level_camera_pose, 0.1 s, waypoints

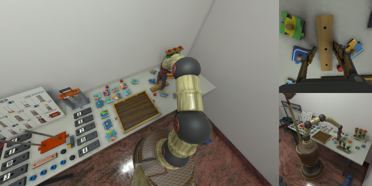R 223 804 635, 0 100 -1, 46 -1 -89, 70. Base. Head -9 56. Camera 827, 0 83 56, 100 0 0
R556701409500600499546499411070 B500500500 E500500

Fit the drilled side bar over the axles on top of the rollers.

R556701409500600500546500411042 B500501500 E499500
